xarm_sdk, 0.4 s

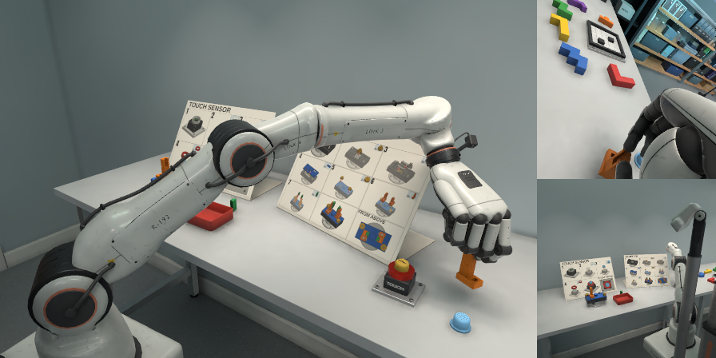R 542 -568 90, -2 -4 -100, -63 -77 4, 5, tips 24 46 155, 26 83 157, 9 62 99, -14 58 88, -31 56 80. Base. Camera -219 -544 521, 80 47 -37, 50 -86 -1
arm.set_servo_cartesian([542.2, -567.6, 89.5, 177.7, -0.5, -39.4])
arm.set_gripper_position(34)
arm.move_thumb(24.1, 46.0, 154.8)
arm.move_index(25.6, 83.2, 157.0)
arm.move_middle(9.1, 62.0, 99.0)
arm.move_ring(-14.5, 57.8, 87.7)
arm.move_little(-30.5, 56.3, 79.7)
base.move(0.0, 0.0, 0.0)

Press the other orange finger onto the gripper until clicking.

arm.set_servo_cartesian([542.1, -566.5, 91.3, 177.7, -0.3, -39.4])
arm.set_gripper_position(0)
arm.move_thumb(25.1, 53.0, 152.8)
arm.move_index(26.6, 76.2, 154.0)
arm.move_middle(9.1, 62.0, 97.0)
arm.move_ring(-14.7, 58.0, 87.5)
arm.move_little(-29.5, 57.3, 78.7)
